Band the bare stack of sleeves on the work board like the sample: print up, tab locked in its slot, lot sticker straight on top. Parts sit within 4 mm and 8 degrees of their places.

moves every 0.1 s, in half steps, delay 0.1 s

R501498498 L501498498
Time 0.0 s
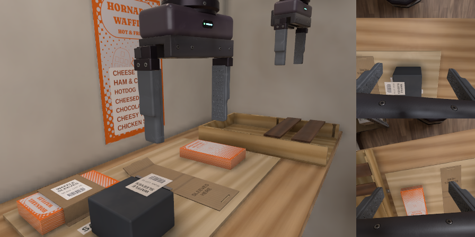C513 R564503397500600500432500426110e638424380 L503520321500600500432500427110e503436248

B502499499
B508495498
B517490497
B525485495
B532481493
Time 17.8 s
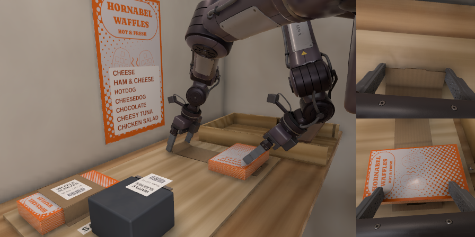C513 R553568420445573542561500579110e581457438 L497576463468592524562500579100e517483376

L514434485488500485500
L520430480490500486500
L528426475492502487500
L533426471492502487500
R501506496 L542428465492502487500
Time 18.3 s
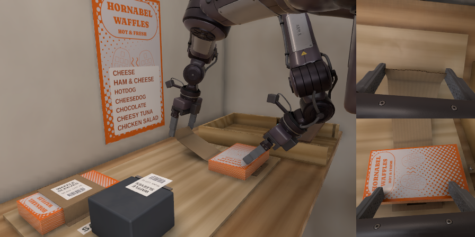C513 R553568420445573542561500580110e581457438 L502557459480597515562501579100e514472376

L547430461492502487500e487440487
L552440457493500488500e489430483
L556448455492500490500e492438480
L556458455492502490500e497448483
L555466457494500491500e501450484
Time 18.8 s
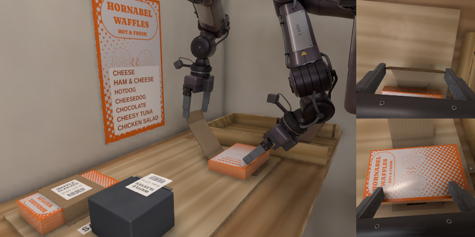C513 R553568420445573542561500579110e582457438 L515541448490599508562500578100e510455370

L552476457494498494500e504456486
L546484463494498494510e502470487
L527492477
hold
hold
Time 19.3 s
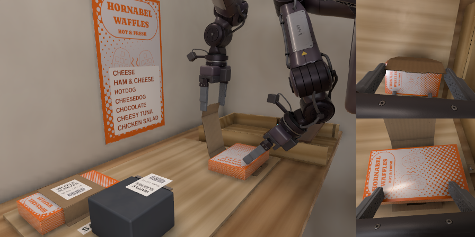C513 R553568420445572542561500579110e582457438 L526536440494600505562500578109e510447367

hold
L499498497
L501496498
L501494498
L493494500
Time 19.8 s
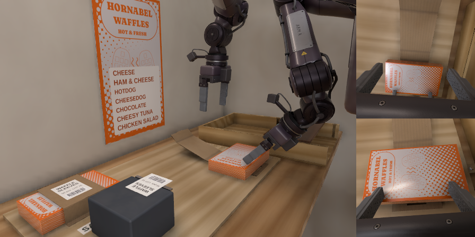C513 R553568420445573542561500579110e582457438 L526536440494600504562500579110e510447367

L454492515502504501500
L413494531504512505500
L390510529510526511500
L387526519518540516500
L390540512527550520500
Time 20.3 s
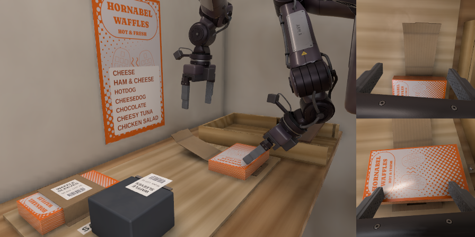C513 R553568420445573542561500579110e581457438 L507536446490599510572500569110e506448365

L400546506532558521500
L416550505537564517500
L429550506539566514500e417546422
L443550503541564510500e419572419
L451550502543564504500e431588419
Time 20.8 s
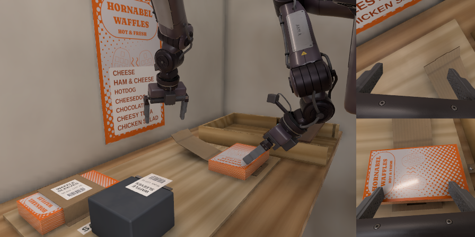C513 R553568420445573542561500579110e582457438 L483550449492588547598499519110e485458345

L463550502542564499500e452594438
L472550503541564496500e472598463
L486552503540564490500e495604490
L499552502538562486500
L512546503530552486500
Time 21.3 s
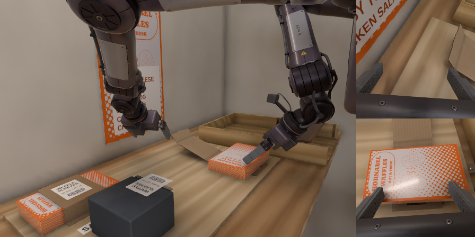C513 R553568420446573542561500579110e582457438 L475564450532565569591499459110e480484338

L521542504523540486500
L523532501517528489500
L516516498508514495500
hold
hold
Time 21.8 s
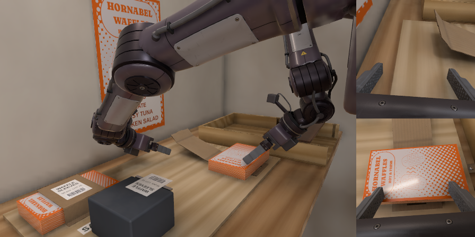C513 R553568420445573542561500579110e582457438 L478573451556550566576500435110e488499346

hold
hold
hold
L504496501
hold
hold
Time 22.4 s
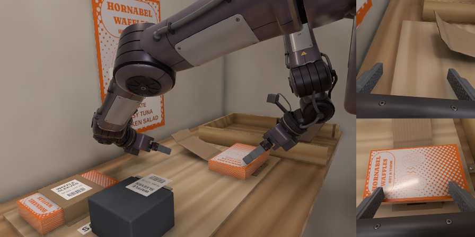C513 R553568420445573542561500579110e582457438 L479572451556550566576500436110e488499346

L501498498
hold
L504498501
L520502520
L539508542500498500500
L545500544
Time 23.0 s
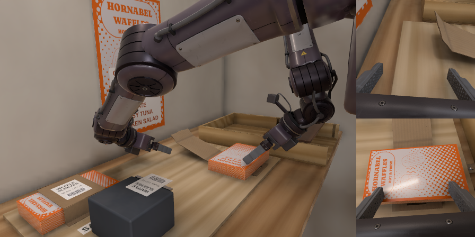C513 R553568420446573542561500579110e582457438 L481573454556550566576500436110e491501350

L537486531
L527462513499500502500
L525446495496500502500
L525434483494500506500
L534430474488500507500
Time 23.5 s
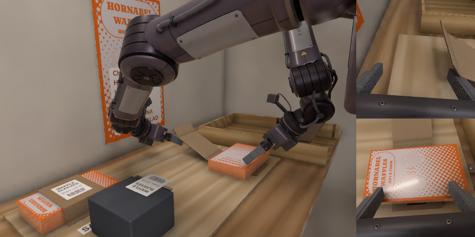C513 R553568420445573542561500579110e582457438 L490565459555552566577500436110e485489347

L542432468483500511500
L550440464480502513500
L560450460475502512500
L563458458471502515500
L567470453469502518500
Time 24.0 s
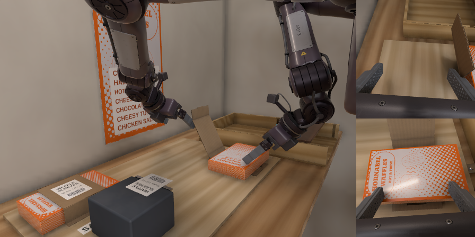C513 R552568420445573542561500579109e582457438 L502549449548569554577497436110e481464341

L571480451465502520500
L573492450461500523500
L575502451459500523500
L576520449455502525500
L569538452454500527500
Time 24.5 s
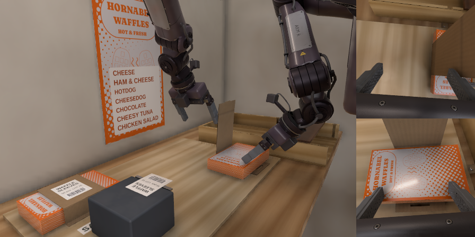C513 R552568420445572542561500579110e582458438 L520547435532591527577492436110e491448349

L561550461459500523500
L557558471465500520500
L551566483473502516500
L545568496480502513500e558554564
R507496493494500494500e520484513 L532556502488500507500e534560544
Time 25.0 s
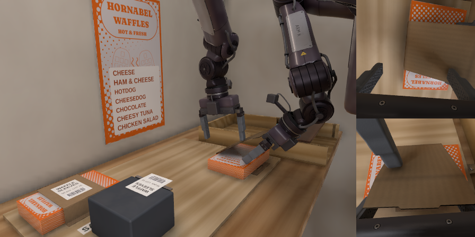C513 R552568420445572542561500579110e582458438 L535562427513599495578486439110e510453369

R513486487492500487494e544474528 L523540508498500503495e511554524
R515480484486500481500e561466535 L517536507503498502500
R517478478482498476460e572474540 L511530502505496503488
R515484474486496481460e552490529 L508522498
R515494474492496490472e523506515 L510516499
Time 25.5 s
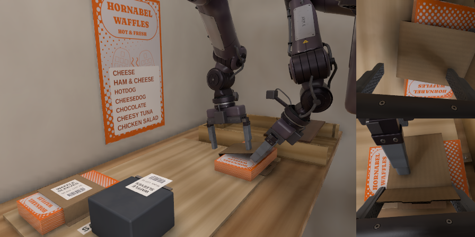C513 R559566417458584533562500578085e596454448 L538567427514598488577482439098e510459372

R513500473495498492500e506514509
R510502478495498492500e503518507
R507500483 L504510505507496504500
hold
hold
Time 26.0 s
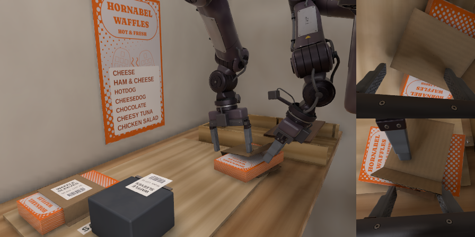C513 R563568412462588528561501579065e598457449 L539568427512599489577483439098e511460372

hold
R500498493498500496500e505506503
R505498484495500492500e512508508 L496502502
R509498482494500491500e512510508 L496490507
R510498480494500491500e511514509 L492478512
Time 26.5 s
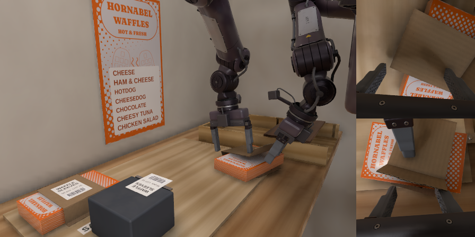C513 R563567410466590526561500579064e599459450 L540568427512599490578484439098e511459372

R510498480494500491500 L490468515
R510500480494500491500 L487464516
R507500486 L484464521
L480466527
L475468534
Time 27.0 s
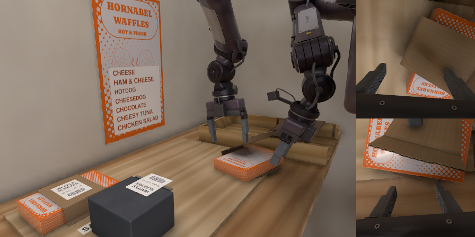C513 R566567407471593522561500579064e599460451 L536560433511599491578486440098e513455372

L473470542e527514518
L469476544e535522523
L461482537e533522522
L446488510e504512505
L433496478e468506486
